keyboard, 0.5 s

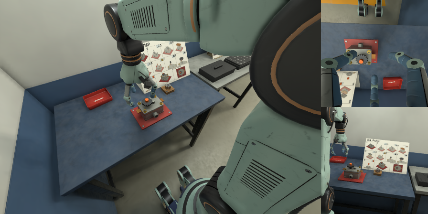R -89 332 346, -1 100 -1, -100 -1 -8, 80, tips 0 -54 146, 39 23 147, -39 23 147. Camera 554, 0 76 65, 100 0 0

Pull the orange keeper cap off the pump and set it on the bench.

> d13 f33 w52 e17 x41 thumb 0 18 0 index -14 -8 0 middle 14 -8 0
